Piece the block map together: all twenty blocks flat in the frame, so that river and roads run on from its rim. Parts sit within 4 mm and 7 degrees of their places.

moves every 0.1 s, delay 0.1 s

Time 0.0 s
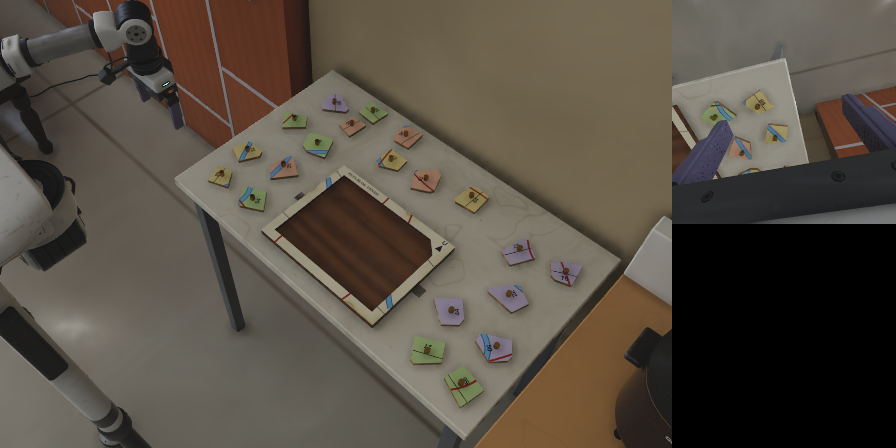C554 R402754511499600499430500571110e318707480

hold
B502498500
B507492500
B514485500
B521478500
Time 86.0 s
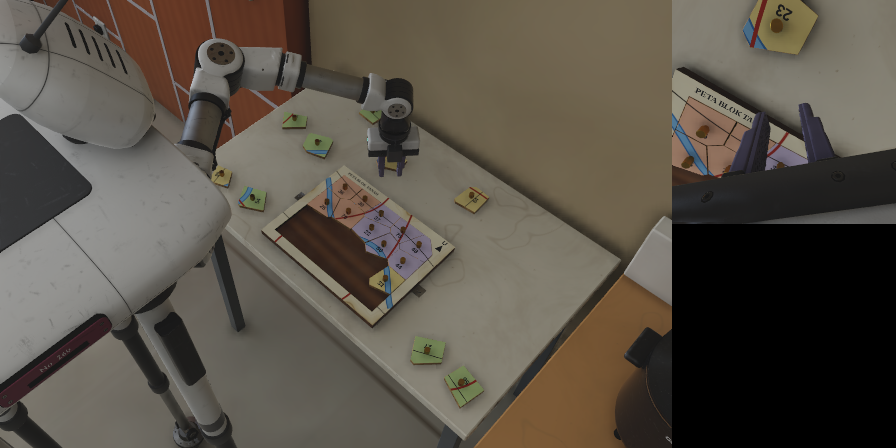C554 R527794506499600499600501503030e442713498

R503506533501502500500
R502509520
R501510510
R501508503
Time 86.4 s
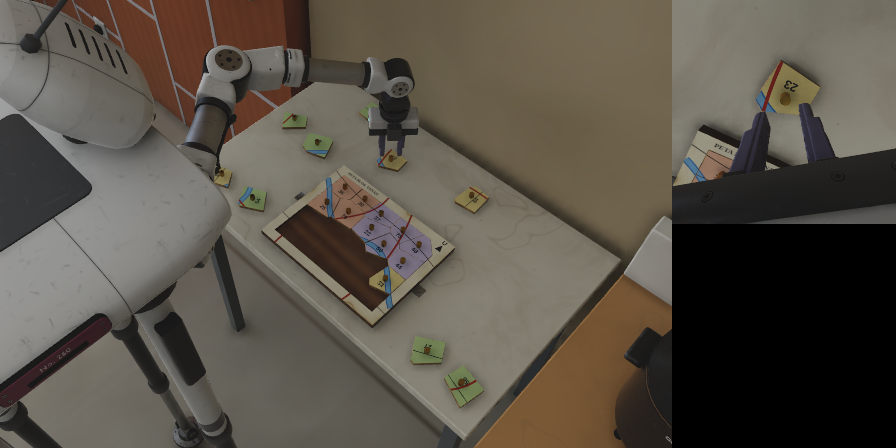C554 R528797519499600499600501501030e444716498

R501505500
hold
hold
hold
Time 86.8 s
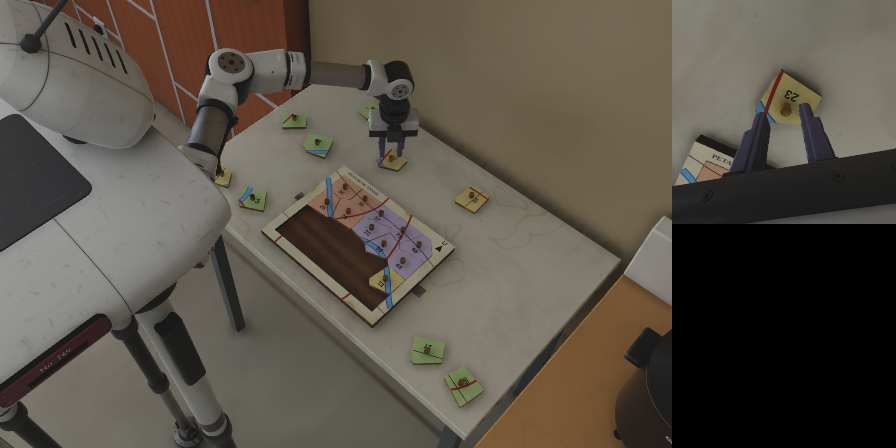C554 R529799519499600500600501501030e445717498

R500506500
R500511500
R500512500
R501510500500500500470
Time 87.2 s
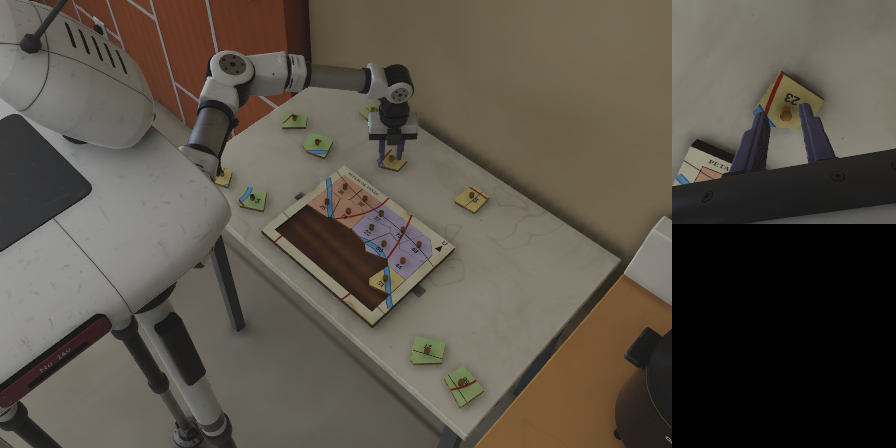C554 R529802519499600500600501501030e445719498

hold
hold
hold
R499500500
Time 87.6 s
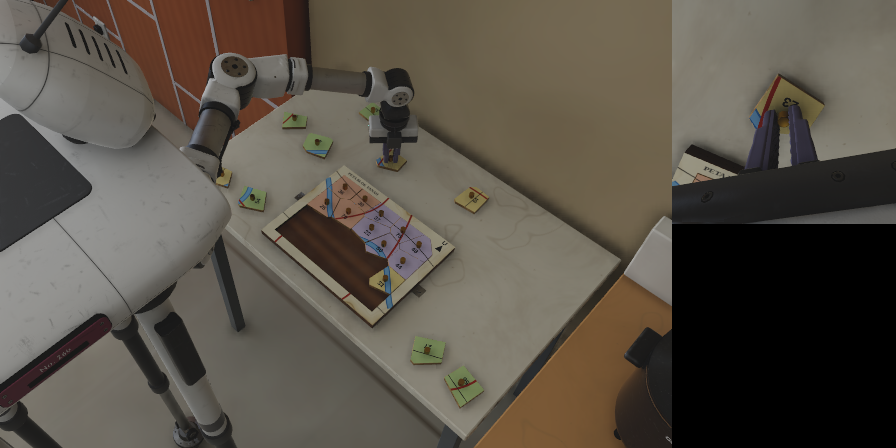C554 R529804519499600500600501501011e446720498

hold
R500499500
R500492500
R500484499500502500500
R499479492500512500500
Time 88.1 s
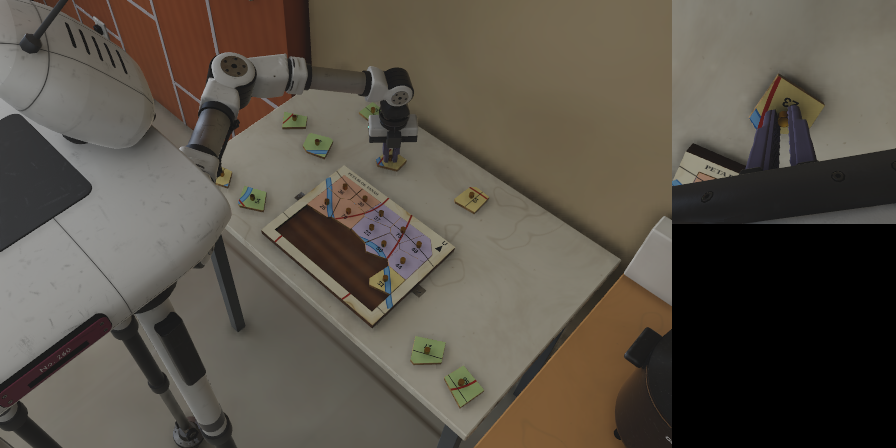C554 R529801519499600500600501500010e445718498

R497477483500523500500
R495483475500533500500
R494491469499540500500
R494497465499543500500
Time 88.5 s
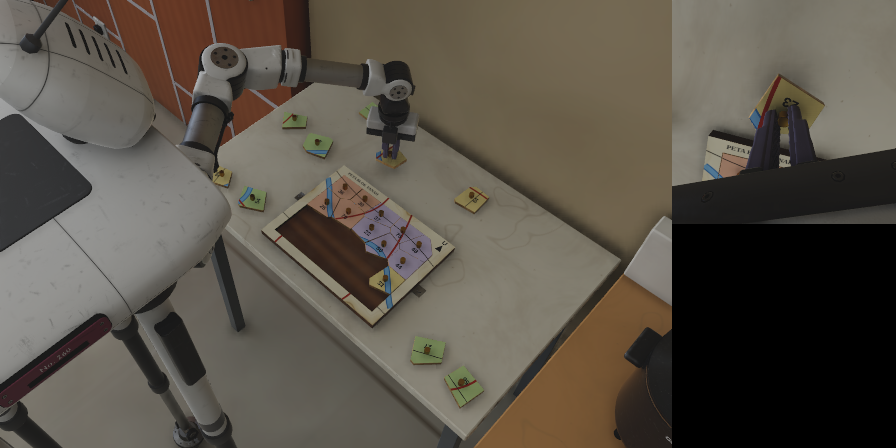C554 R527793508499600500589501454010e440713498

R493499465500543500500e490501501
R493500464500543500500
R493500464499543500500
R494500465499543500500
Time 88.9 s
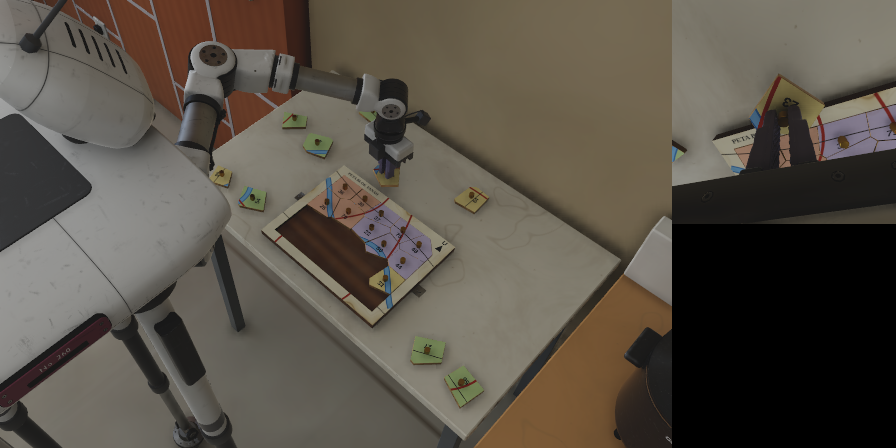C554 R523793493500600500542500409010e436713498

R494500465500543501500
R493500464500544501500
R493500464499544500500
R494500465499543500500
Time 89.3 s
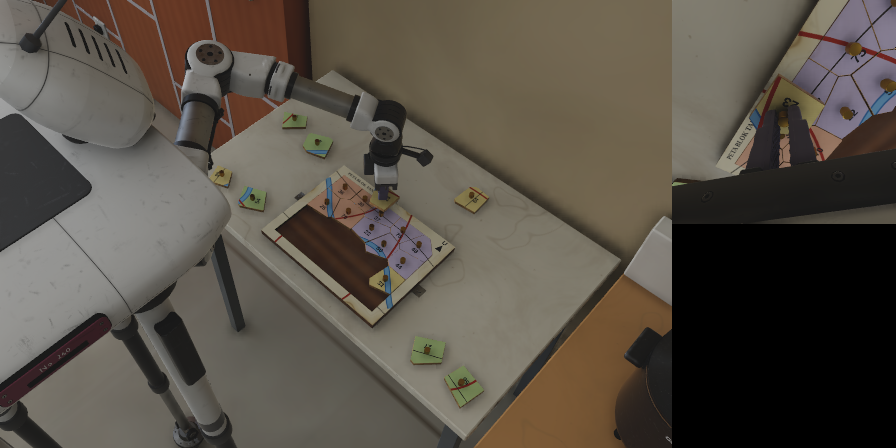C554 R521793479499600500485500401010e436712498

R494500465500543500500
R493500464500543500500
R493500464499543500500
R493500465499543500500
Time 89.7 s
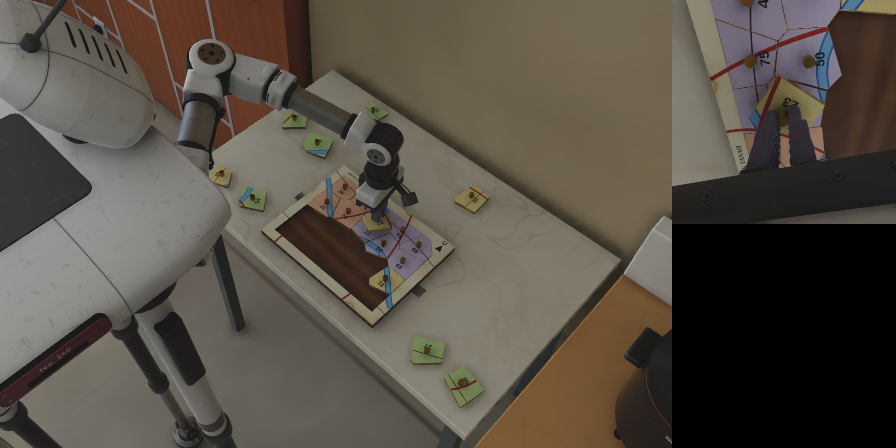C554 R518793464499600500428499431010e438712498

R493501465500543500500
R494502467500541500500e512503499
R495505470500537500500e513506499
R496508478500528500500
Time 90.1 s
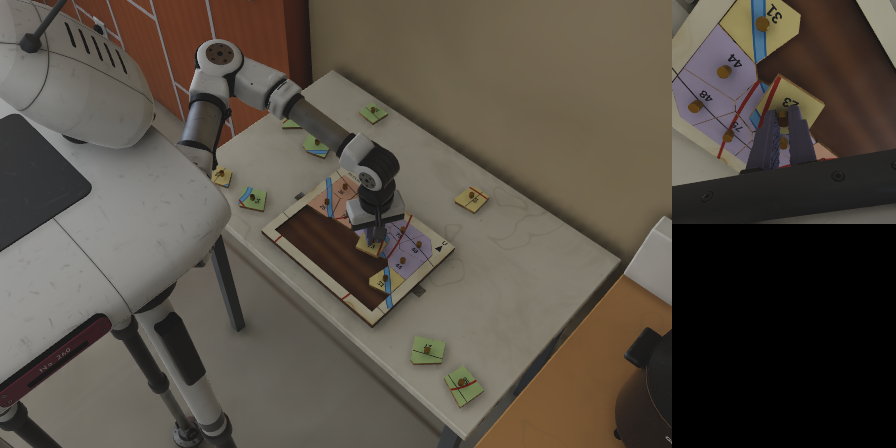C554 R515793449499600500401499487010e443713497

R497510487500518501500
R499510494499508501500
R500508498499502500500
R500505500
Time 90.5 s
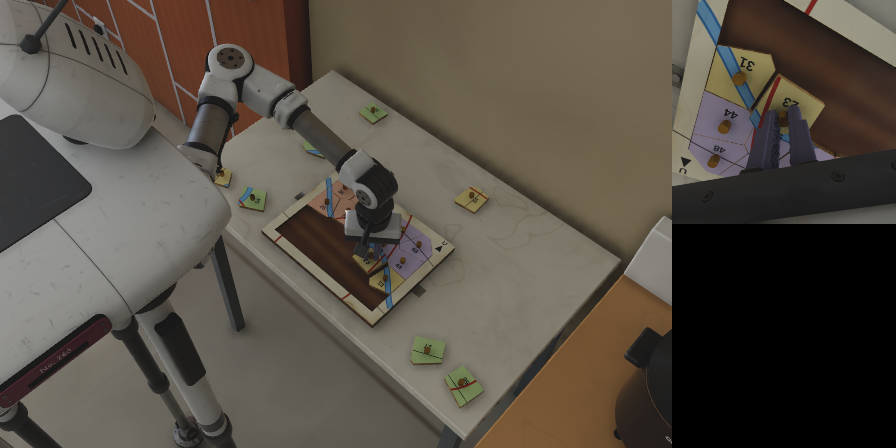C554 R514798444499600499401499510010e446715497

hold
R500500500
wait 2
R500500500
R500501500501499500500
R500503500
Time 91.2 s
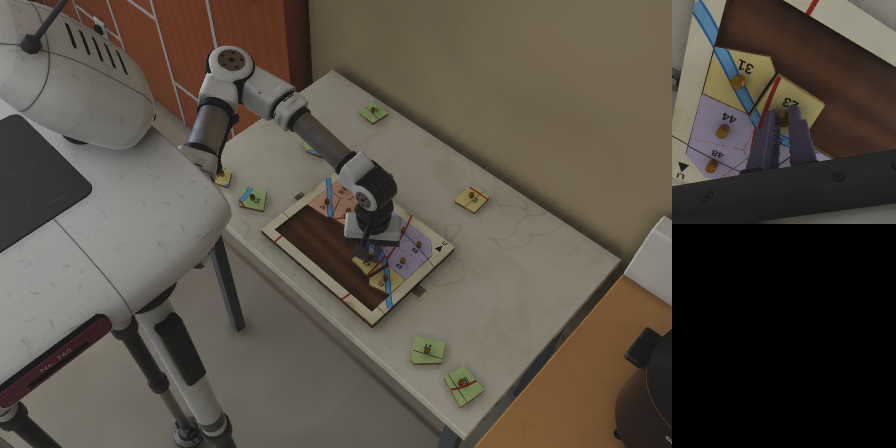C554 R514799444499600500400499510010e446715497

R500505500
R500505500
R501504500
R503503500
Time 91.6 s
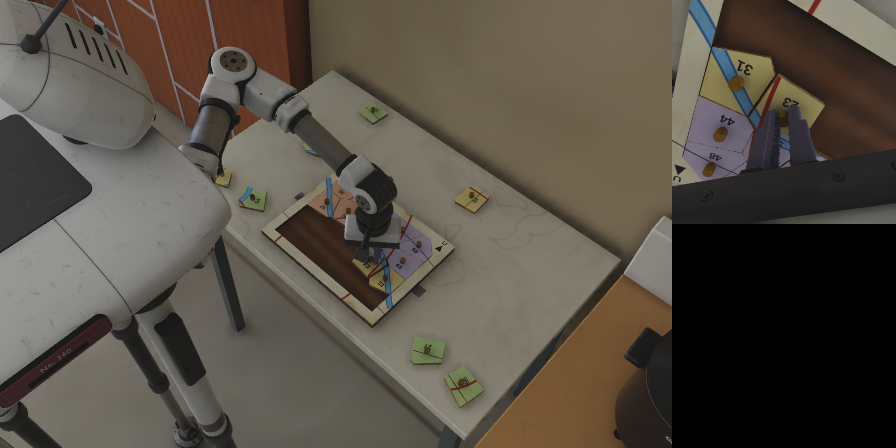C554 R514800444499600500400499509010e447716497

R502503500
R501502500500500500520
hold
R500500500
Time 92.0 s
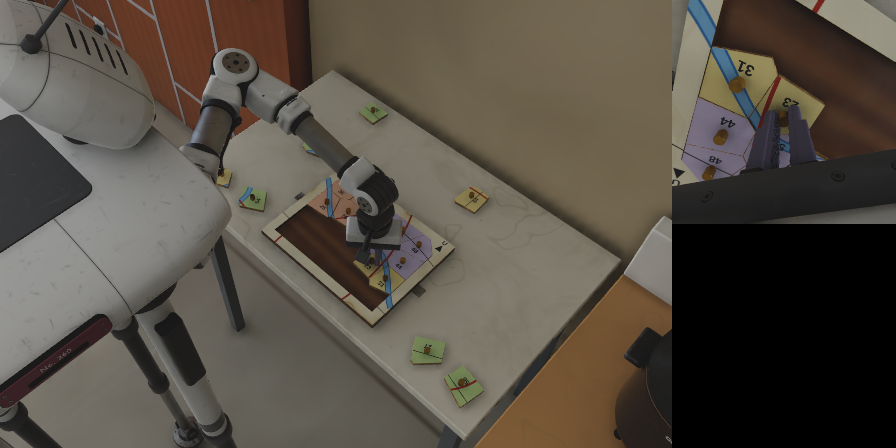C554 R514801444499600500400499509010e447717497

hold
hold
hold
hold
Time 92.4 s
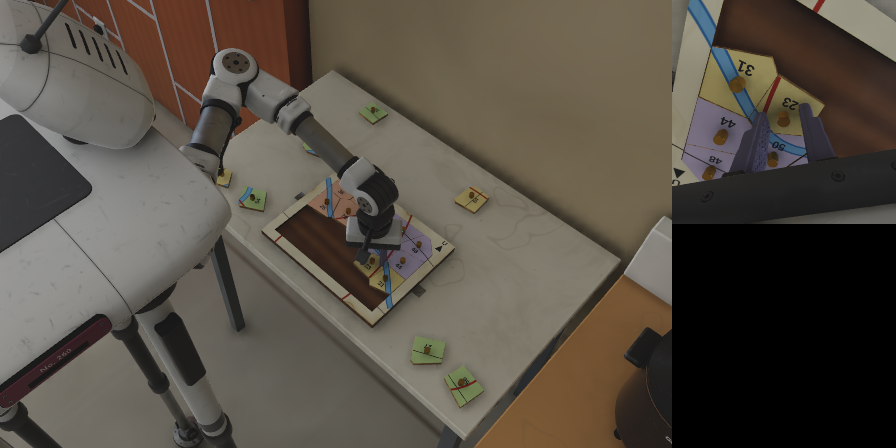C554 R514801444499600500400499509030e447717497

hold
R500492501
R499483504
R494481516500501500500
R489485530
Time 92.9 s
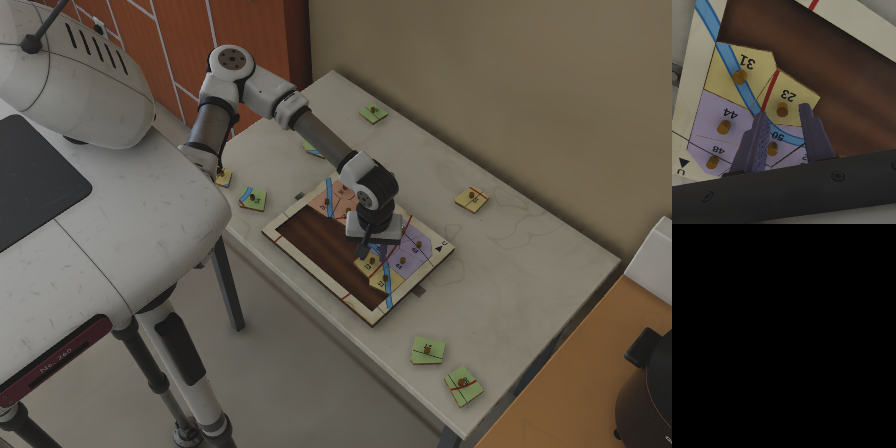C554 R514796447499600500401499510030e443713497

R484492545500502500500
R481497555500503500500
R479499559500503500500
R479500561500503500500
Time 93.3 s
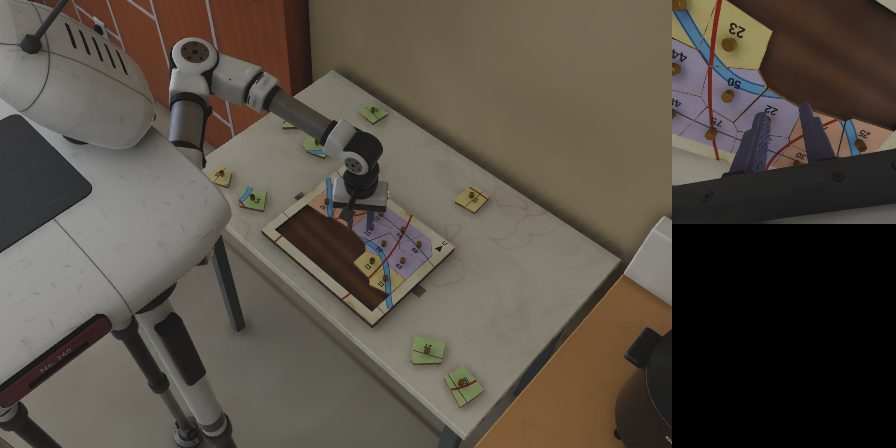C554 R506793469499600500401499514030e424710498

R479500561500502500500
R479500560500502500500
R479500560501503500500
R478500560501503500500
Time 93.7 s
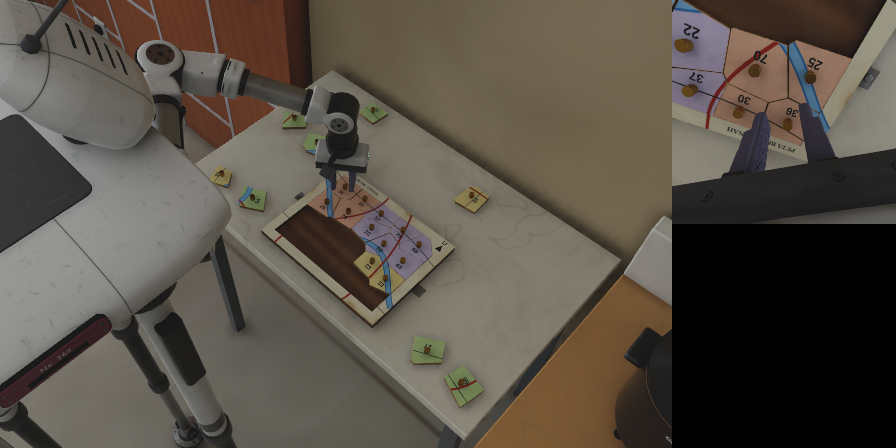C554 R496793499500600499402500518030e410711495

R478500561500503500500
R479501560500503501500
R481502555
R483502549501502500500
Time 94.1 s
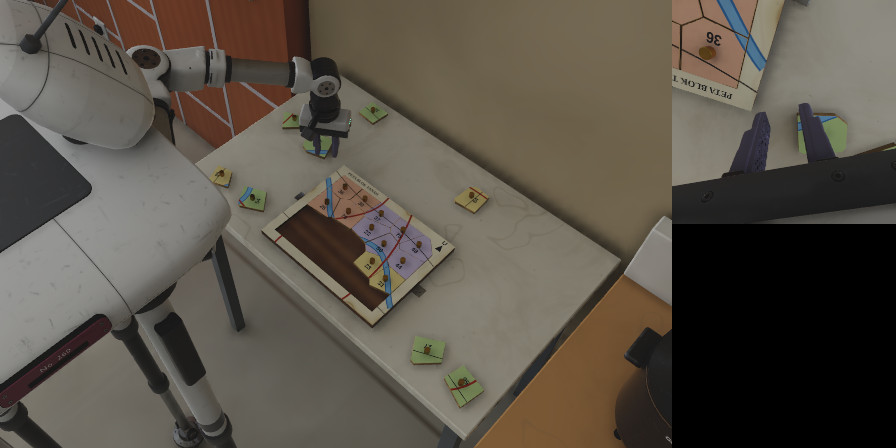C554 R488794521499600498402500521030e406713495

R487505536501502500500
R492509523
R497510511
R499509504
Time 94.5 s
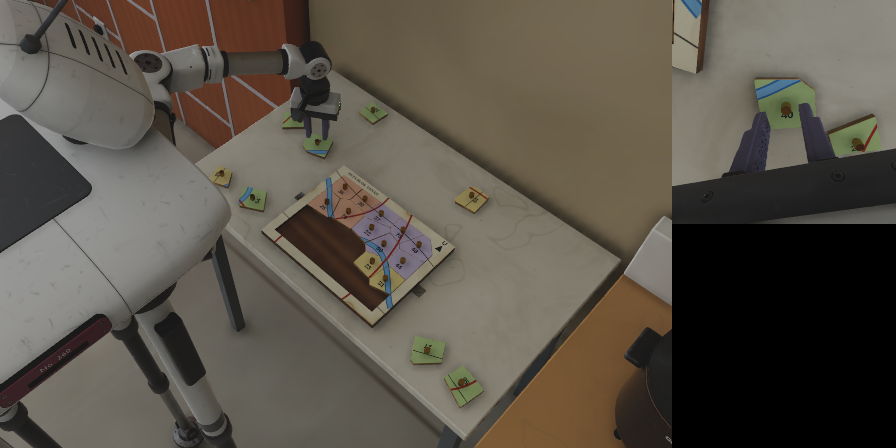C554 R484798533499600499403500523030e406716495

R500505501
hold
hold
hold
R500506500500501500500
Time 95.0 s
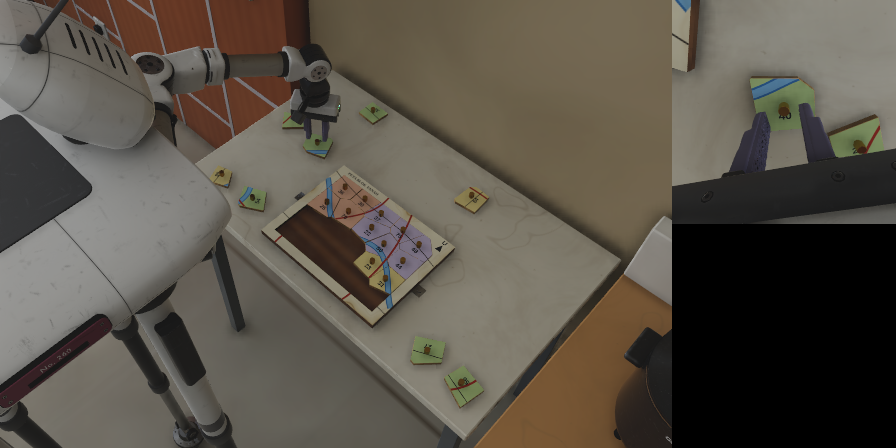C554 R484798533499600499403499523030e407717495

R500512500
R501513500
R501510500500500500470
R500505500
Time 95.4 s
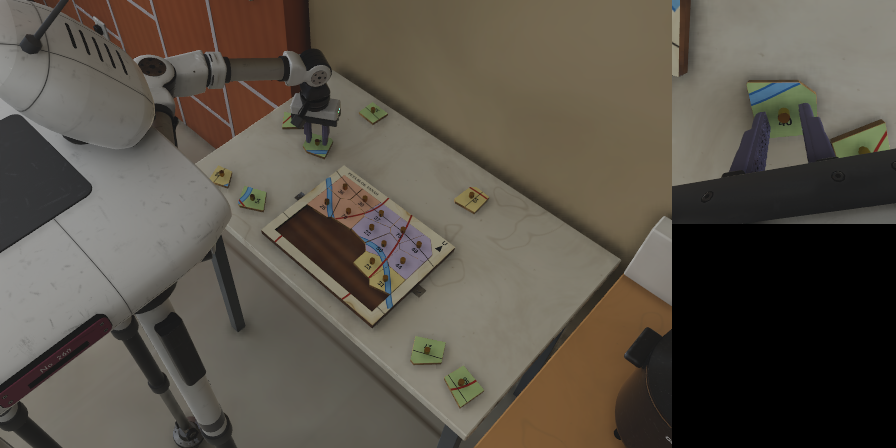C554 R484803533499600499403499524030e407719495

hold
hold
hold
hold
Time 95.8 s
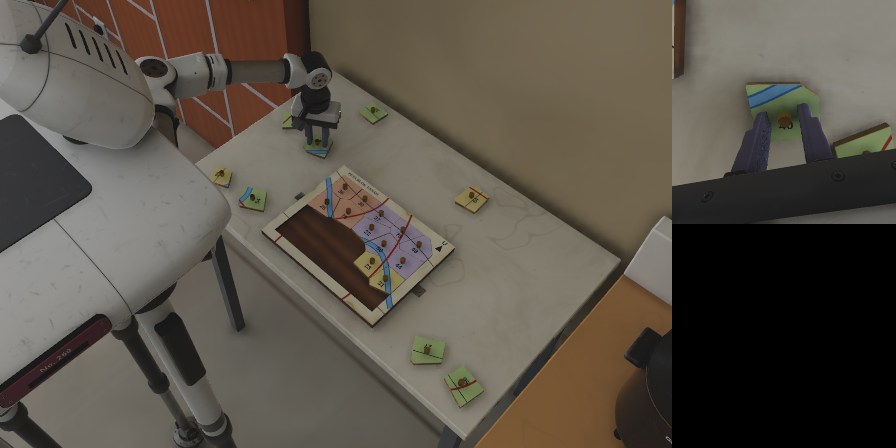C554 R484804533499600499403499524011e407719495

hold
hold
R500499500
R500492500
R500483498500498500500
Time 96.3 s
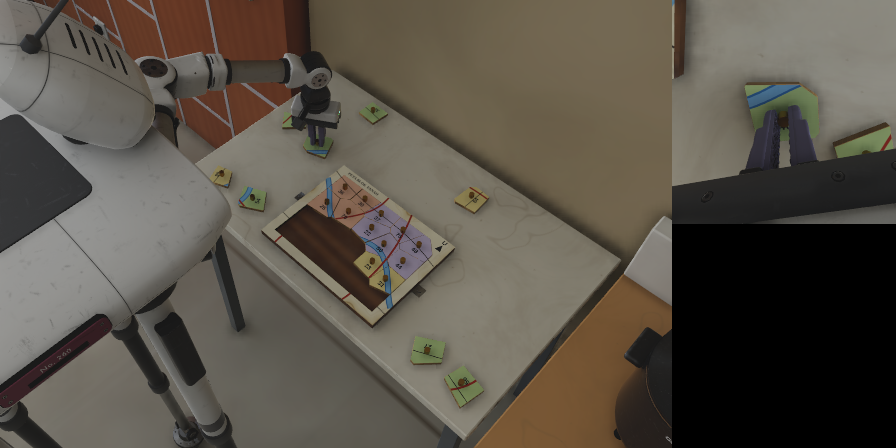C554 R484801533499600499403499523011e407719495

R502477489500488500500
R506476478500476500500e494486497
R509483466500465500500
R511493457500458500500
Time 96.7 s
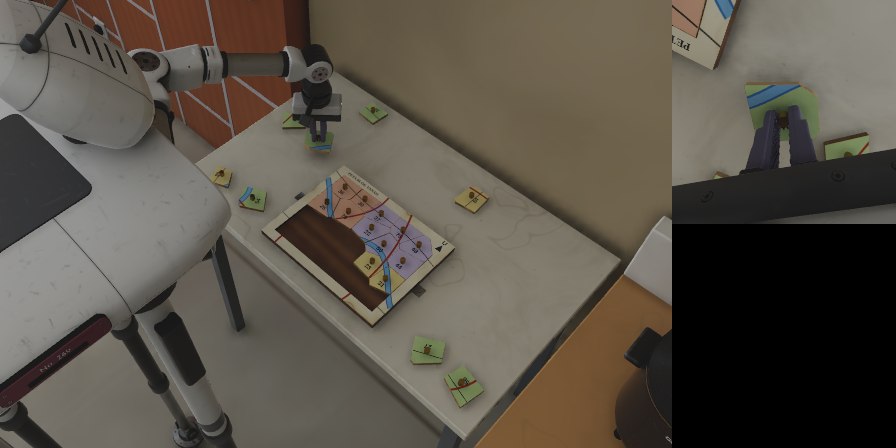C554 R487793522499600500402499483011e405713494

R511499454500455500500
R511500454499454499500
R511499453499453499500
R511499453499453500500
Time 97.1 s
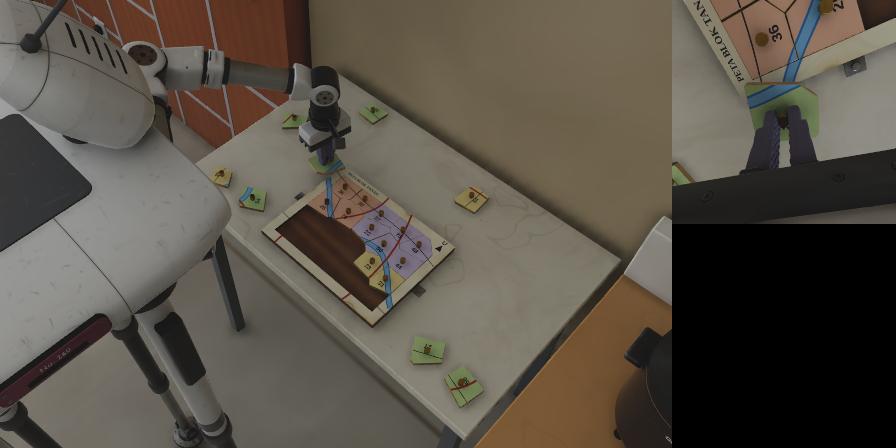C554 R491793504499600500429499429011e406708494

R512500453500454500500
R512500453500454500500
R511500453499453500500
R511500453499453499500
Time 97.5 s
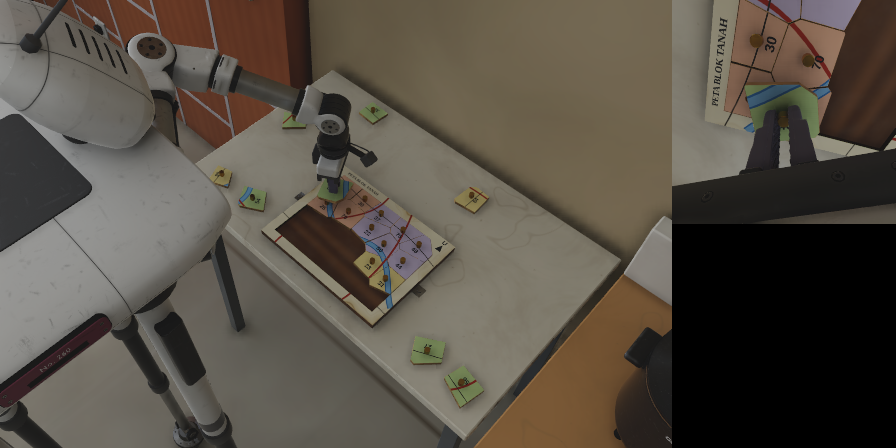C554 R496793483499600500491500400011e412704495

R511500454500454500500e522498504
R511500454500454500500e526500504
R510502457500457500500e526502504
R509504463500463500500e525504504
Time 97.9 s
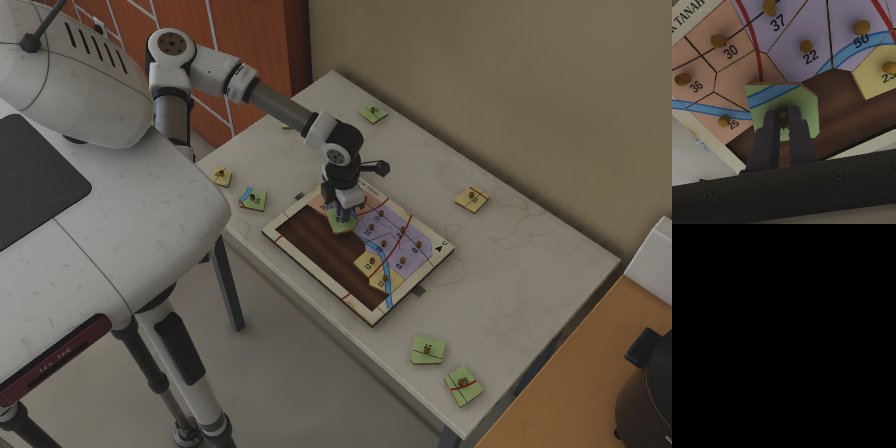C554 R500793463499600500556501417011e423704496

R506508474499473500500e519505503
R504511484500482499500
R502511492500491500500
R501508498
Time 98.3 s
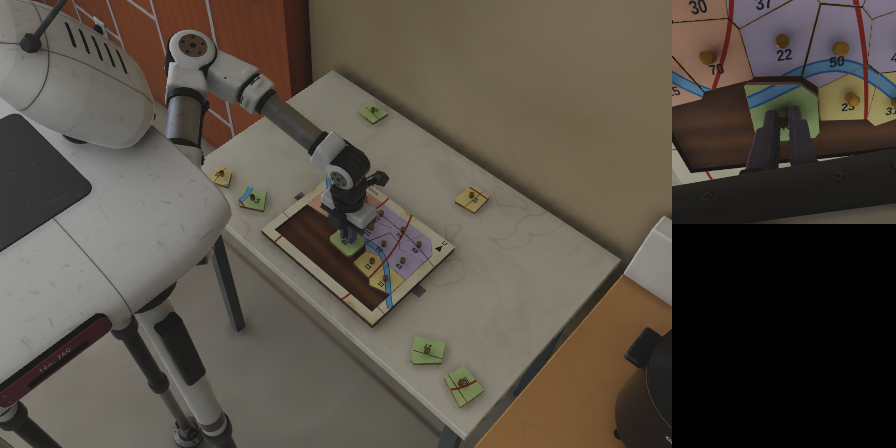C554 R502797455499600500577501437011e430706497

R500505500
hold
hold
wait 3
R500501500500501499500
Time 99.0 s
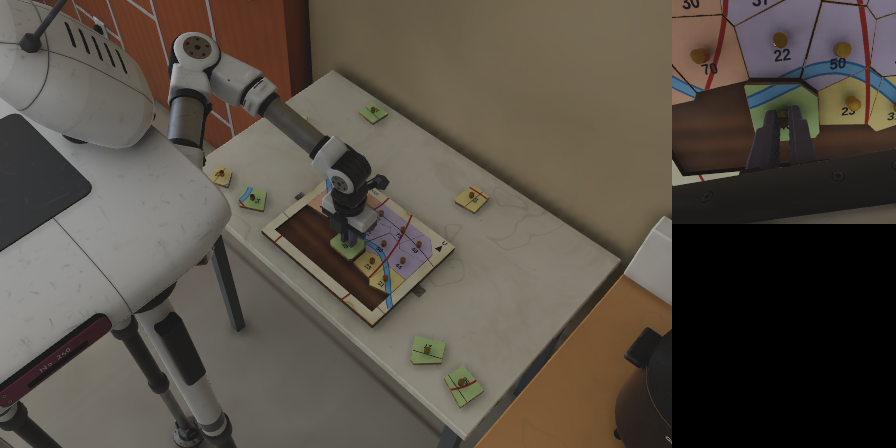C554 R502798455499600500577501437011e430707497

R501503499
R501505499
R501505500
R501504501
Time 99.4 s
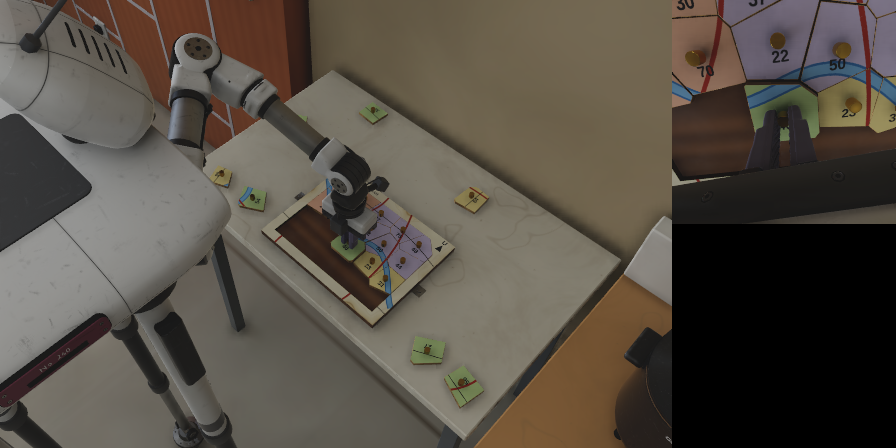C554 R502800455500600500577500436011e430708498

R501503501
R501503501
R501502500500500500519
hold
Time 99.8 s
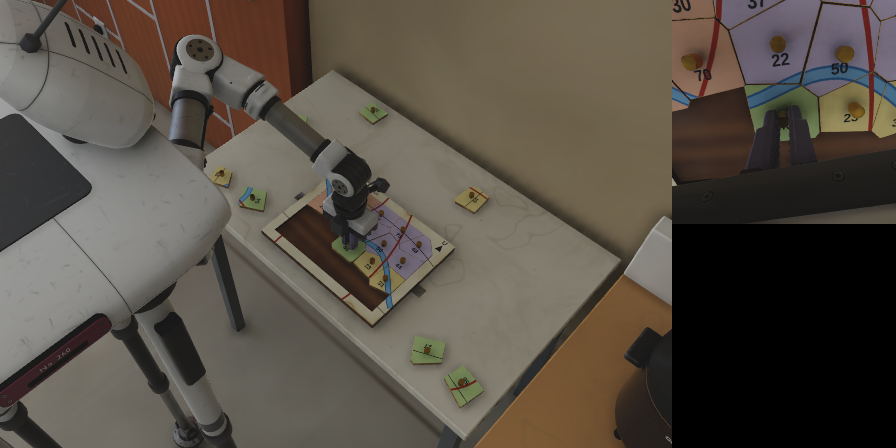C554 R503801455500600500577500436011e431709498

R500500500
hold
hold
hold
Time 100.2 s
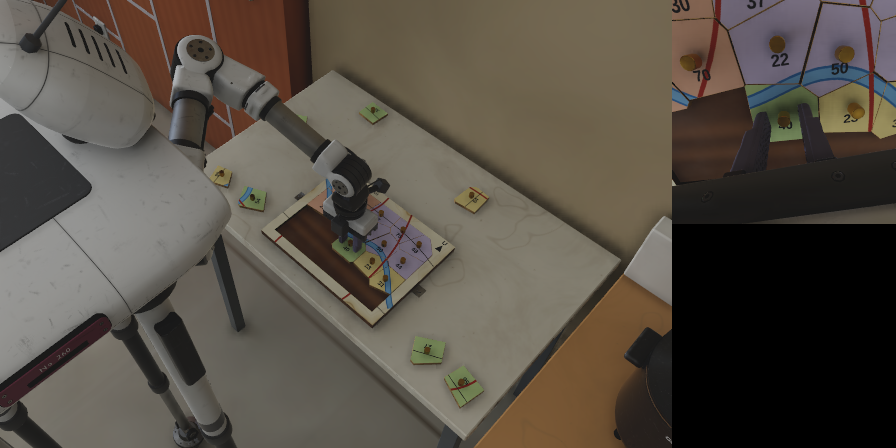C554 R503801455500600500577500436030e431709498

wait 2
R499492501
R496484502
R486482508500501500500
R474484516500502500500
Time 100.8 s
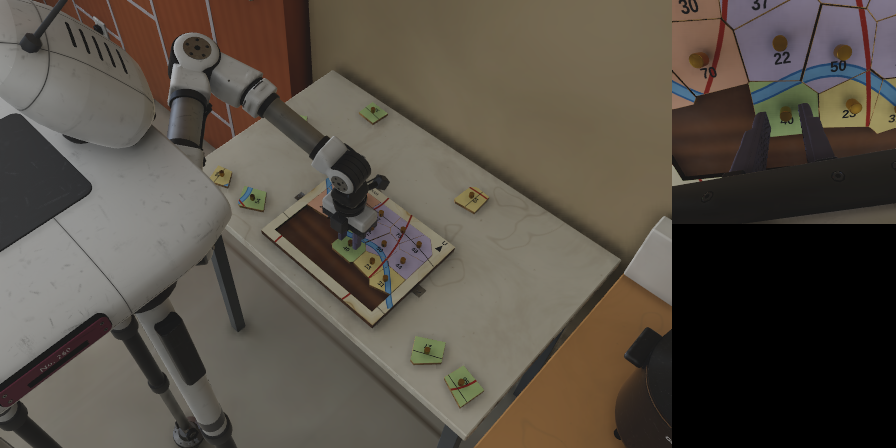C554 R501797456500600500577500436030e426705497

R460491525500503500500
R450497531500504500500
R445500533500504501500
R444500533500504501500
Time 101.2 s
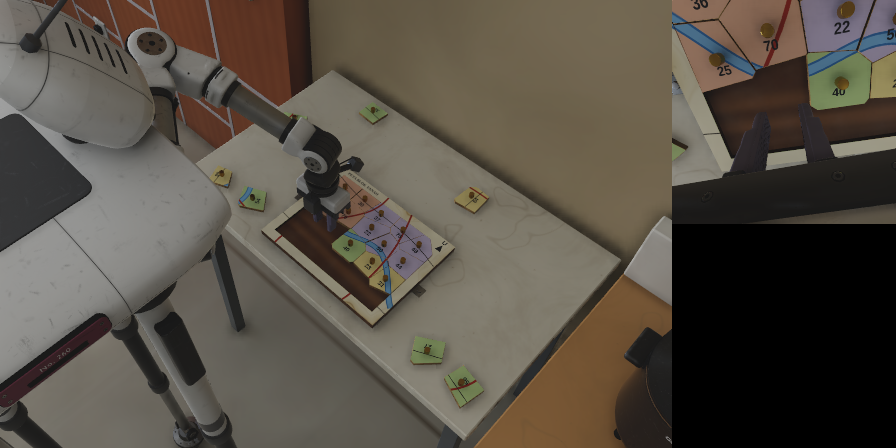C554 R483794468500600500573500432030e400700490

R445500532500504500500
R446500533500503500500
R449501531500503501500
R454503527500503501500
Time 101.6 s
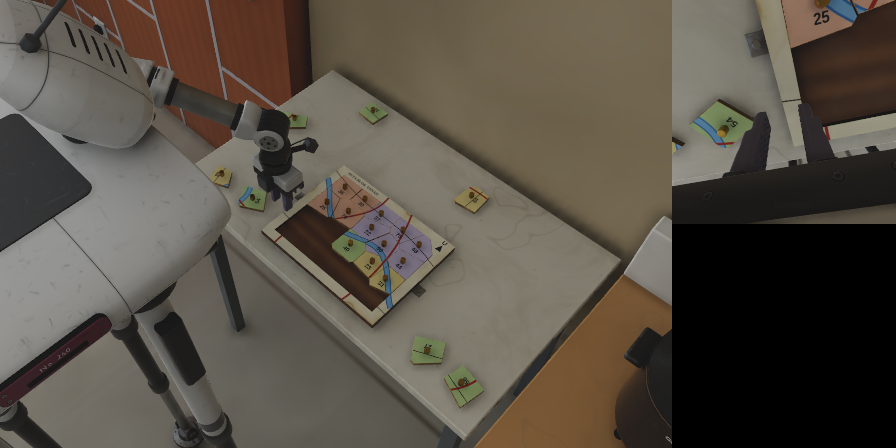C554 R457794483500600499569500428030e376697475

R466506520500503501500
R479509513
R490510507
R497509502
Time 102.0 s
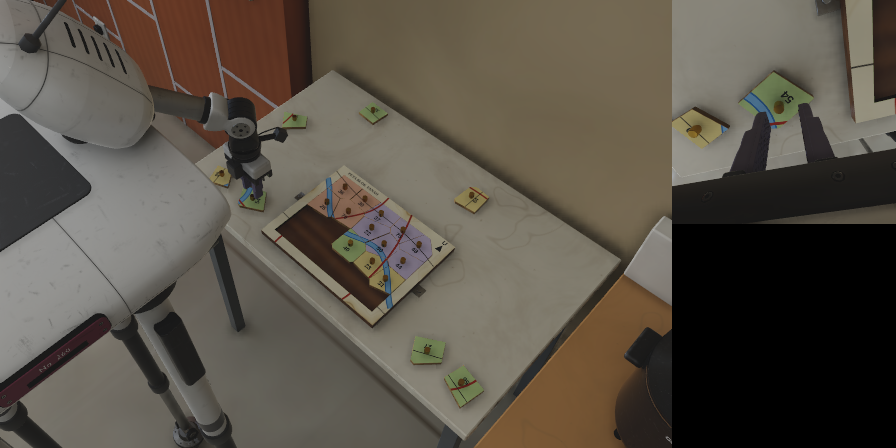C554 R446797490500600499567500426030e369698469

R500505500
hold
hold
R500506500
